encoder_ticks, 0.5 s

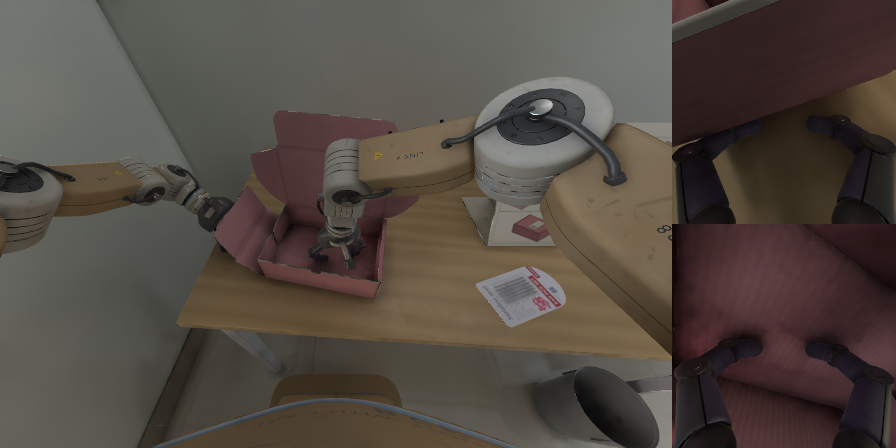R joints 102 -14 -120 72 -58 11 75, 423 0 2, 13 5 -99, -23 97 2, 41, tips 0 -29 130, 0 29 131. L joints 89 28 -137 49 -3 74 131, 462 208 24, -25 -75 -61, -89 43 -16, 42, tips 0 29 130, 0 -29 130. Torso joints 437. Base. Head 0 49. Camera 103 2 503, 65 0 -76, 0 -100 0
3208,1893,681,2863,1386,2179,2904,41,0,-29,130,0,29,131,3065,2366,493,2604,2010,2892,3537,42,0,29,130,0,-29,130,437,0,0,2048,2049,2606

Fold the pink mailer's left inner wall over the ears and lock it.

3187,1895,671,2856,1404,2168,2898,51,0,-35,137,0,33,135,3201,2403,422,2820,2120,2753,3082,42,0,30,130,0,-30,131,437,0,0,2048,2050,2606
